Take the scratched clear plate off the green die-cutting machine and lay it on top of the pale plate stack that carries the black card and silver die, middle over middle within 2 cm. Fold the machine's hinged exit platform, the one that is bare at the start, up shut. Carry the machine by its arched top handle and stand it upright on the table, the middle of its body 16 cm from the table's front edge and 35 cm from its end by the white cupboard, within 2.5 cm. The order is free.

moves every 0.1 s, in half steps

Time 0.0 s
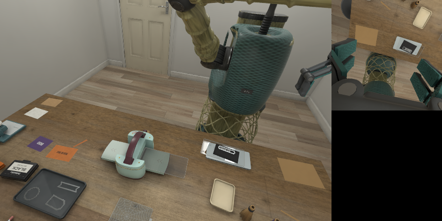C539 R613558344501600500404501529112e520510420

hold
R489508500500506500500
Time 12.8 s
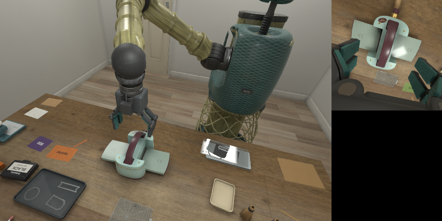C539 R484602353500600500597500476105e475523471

R500508500500500500460
R501528497500500500460
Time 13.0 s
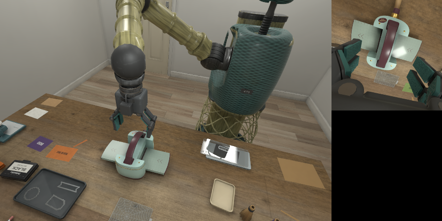C539 R484602353500600500597500476100e474523471

R501544497500500500460
R499556498500500500476
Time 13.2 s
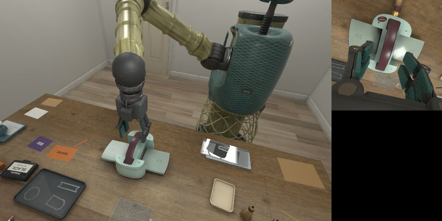C539 R484609352500600500597500476057e474524470

R499554498e496510489
R500546500
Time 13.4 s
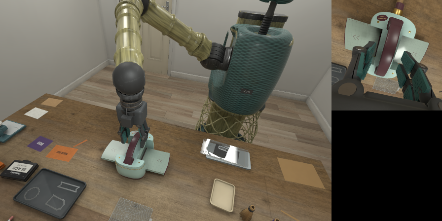C539 R483614352500600500597500476055e473526468

R502536499
R502532499
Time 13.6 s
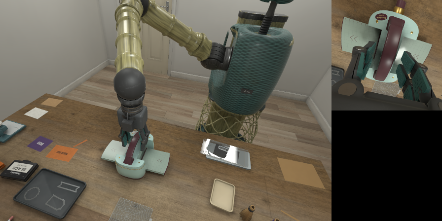C539 R483618352500600500597500476055e473527467

R500524500
hold
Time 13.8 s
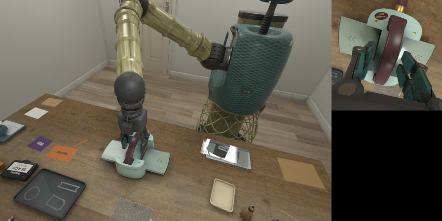C539 R483621352500600500597500476055e472528467

hold
hold
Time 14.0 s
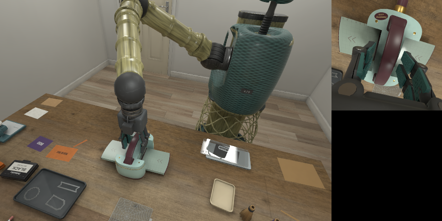C539 R483621352500600500597500476055e472528467

R502500499
hold
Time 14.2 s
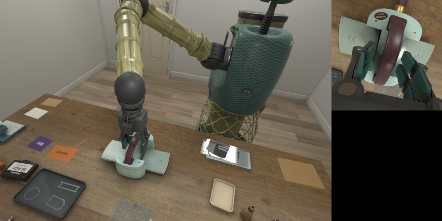C539 R483621352500600500597500476055e472528467

hold
hold
R502500499
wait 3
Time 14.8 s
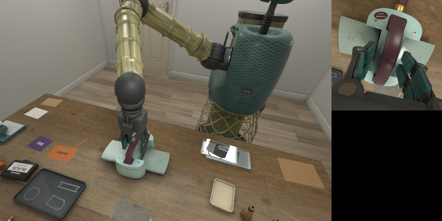C539 R483621352500600500597500476055e472528467

R502498499500500500460
R502498499500500500460
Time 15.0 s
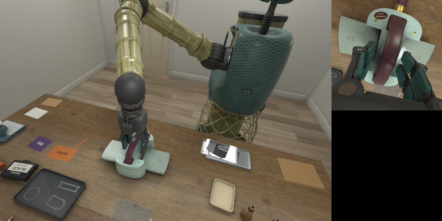C539 R483621352500600500597500476050e472528467

R502498499500500500460
R501500502500500500471
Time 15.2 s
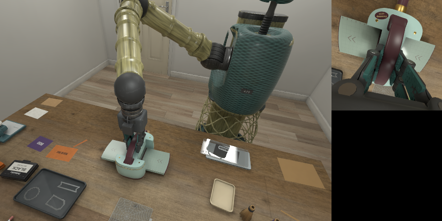C539 R483621352500600500597500476022e472528467

R503500501
hold
R504490501
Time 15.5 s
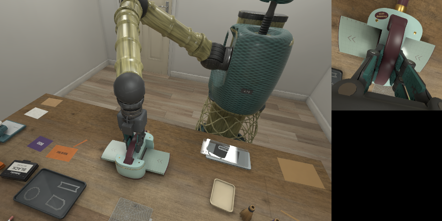C539 R483621352501600500597499476022e472528467

R504474501
R504456501
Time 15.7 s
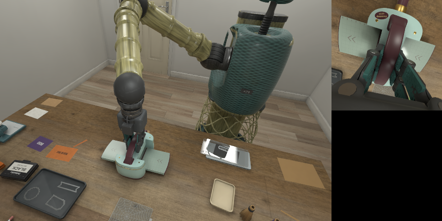C539 R483621352501600500597499476022e472528467

R504440499
R504446501
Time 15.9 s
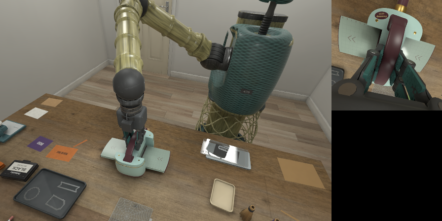C539 R483616352501600501597500476022e473526468

R503454501
hold
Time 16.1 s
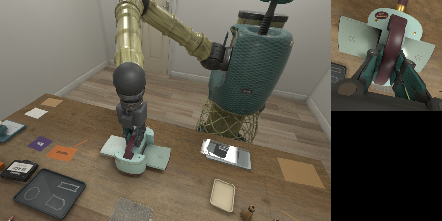C539 R483613352500600500597500476022e473525469

R502480499
hold
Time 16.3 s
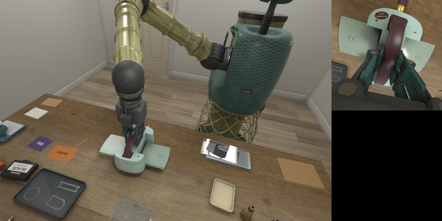C539 R483612352500600500597500476022e473525469

hold
R503484503
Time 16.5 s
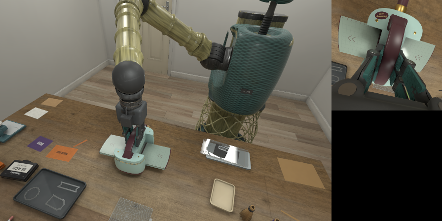C539 R483612352500600500597500476022e473525469

R506482504
hold
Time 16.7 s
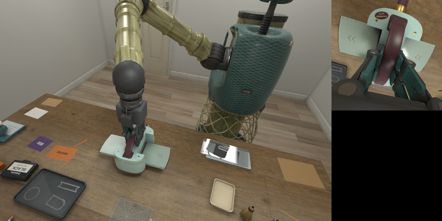C539 R484612352500600500597500476022e473525469

hold
R503482501
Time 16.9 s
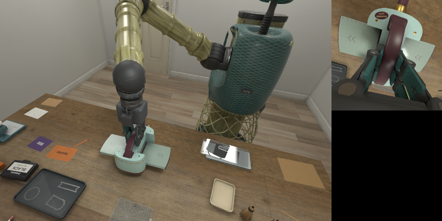C539 R484612352500600500597500476022e473525469

hold
hold
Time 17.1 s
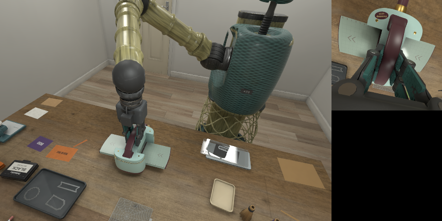C539 R483612352500600500597500476022e473525469

R493484509
R475486520
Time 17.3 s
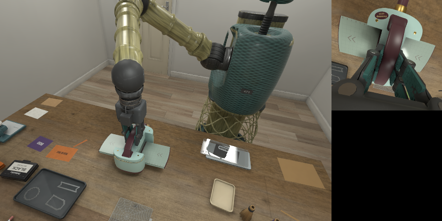C539 R483612352500600500597500476022e473525470

R455486533
R440484541
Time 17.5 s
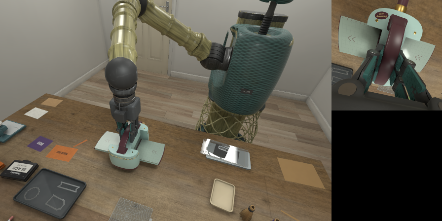C539 R476612357500600500597500476022e471527473

R430484547
R424484553
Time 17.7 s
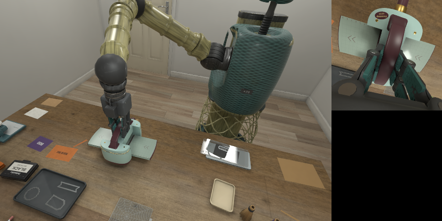C539 R468612362500600500597500476022e468529479

R420486555
R418486555
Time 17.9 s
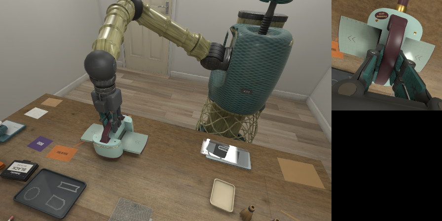C539 R458612368500600500597500476022e466533485

R419484553
R422484554
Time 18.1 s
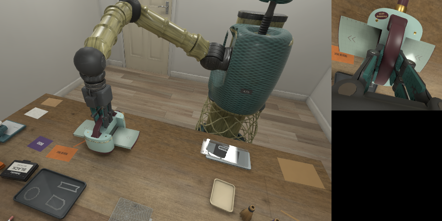C539 R451612372500600500597500476022e463536491

R422484554
R422482554
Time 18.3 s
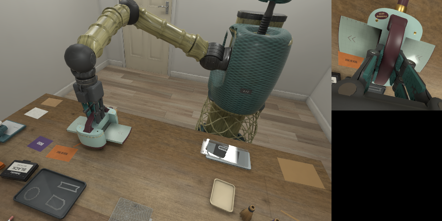C539 R439613380501600500597499476022e461540497

R423482551
R425480551
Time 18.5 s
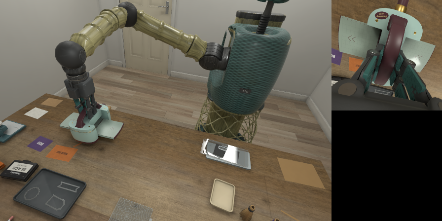C539 R429613386501600500597499476022e460543501

R429480551
R433478550
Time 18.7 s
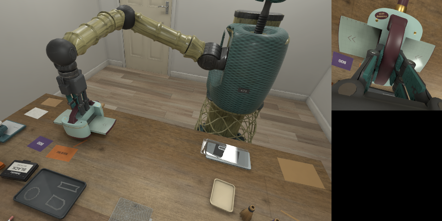C539 R420613392501600500597499476022e459546505

R440476545
R450476539
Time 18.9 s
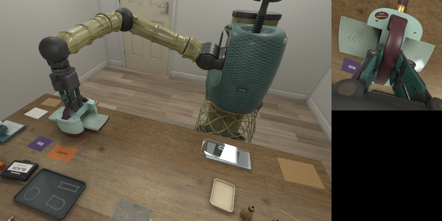C539 R411614397501600500597499476022e458548509

R470482528
R491494516
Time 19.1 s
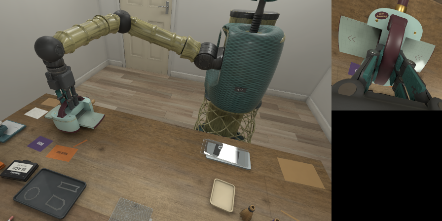C539 R406615401501600500597499475022e458550511

R510500503
R520502497
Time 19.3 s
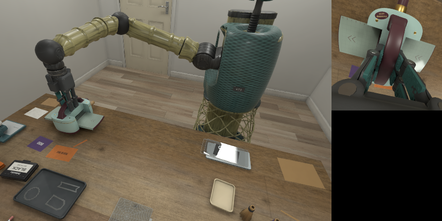C539 R405619402501600499597499475022e457551512

R523498494
R523494494
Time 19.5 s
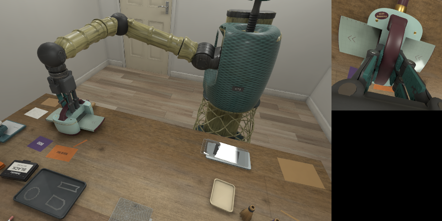C539 R406621402500600500597500475022e457551512

R519488493
hold
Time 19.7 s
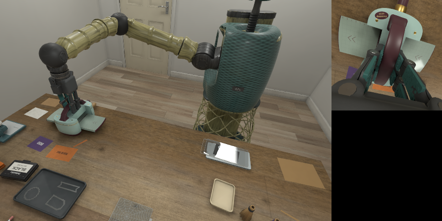C539 R406621401500600500597500476022e457551512

hold
hold
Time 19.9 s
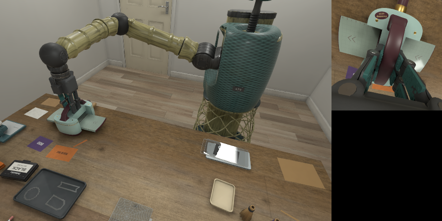C539 R407620401500600500597500475022e457551512

hold
hold
R507488495
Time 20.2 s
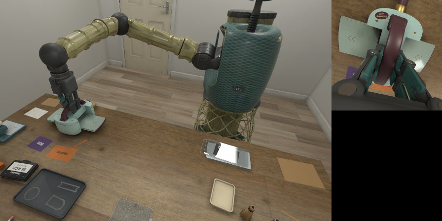C539 R407621401500600500597500475022e457551512

R508488493
R510488492
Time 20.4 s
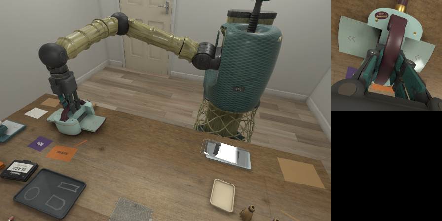C539 R407621401500600500597500476022e457551512

hold
hold
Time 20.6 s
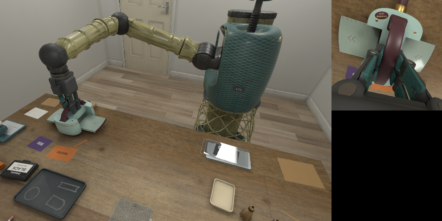C539 R407621401500600500597500476022e457551511

hold
R508500497500500500540
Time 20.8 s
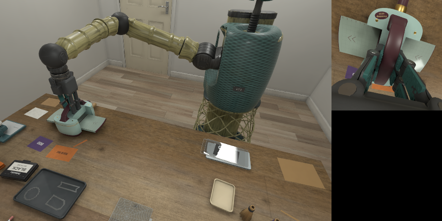C539 R407621401500600500597500476022e457551511

R508500497500500500540
R508500497499500498540
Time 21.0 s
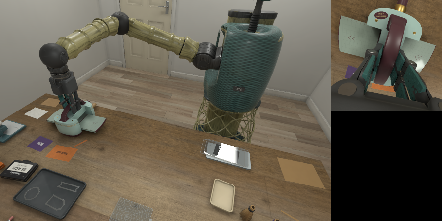C539 R407620400499600500597501476034e457551511

R503504497501500497540
R499510498501500497540
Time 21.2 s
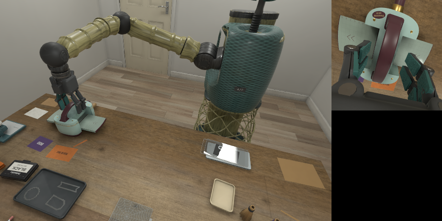C539 R408619400500600500597500476075e457551511

R496512499500500500537
hold
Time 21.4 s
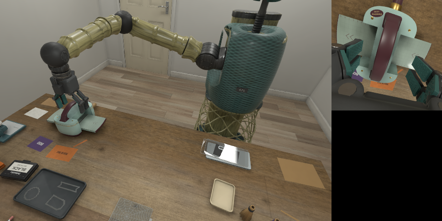C539 R409619400499600500597501476108e457552511

hold
R485508505
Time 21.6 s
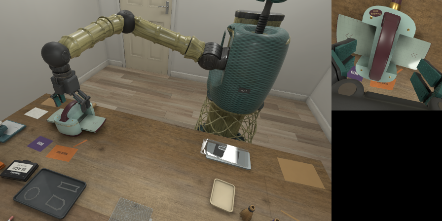C539 R410619399499600500597501476112e456553511

R485488505
R479470508499494496500
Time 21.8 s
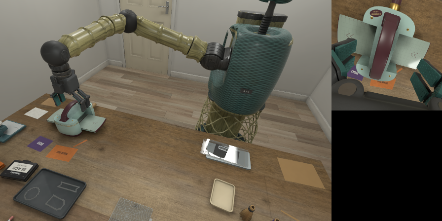C539 R410618399499600500597501476112e456554511

R471466508499482498500
R465474510500468500500
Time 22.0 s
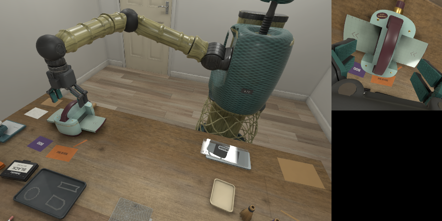C539 R407613400500600500598500482112e456553510

R470480506500454500500
R475486507500444500500
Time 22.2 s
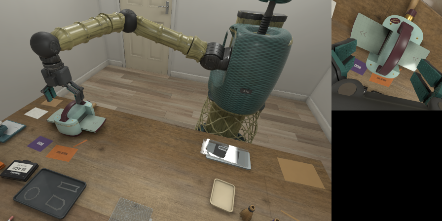C539 R402611402501600500600499498112e456553510

R475490507501442502500
R474492505501442502500
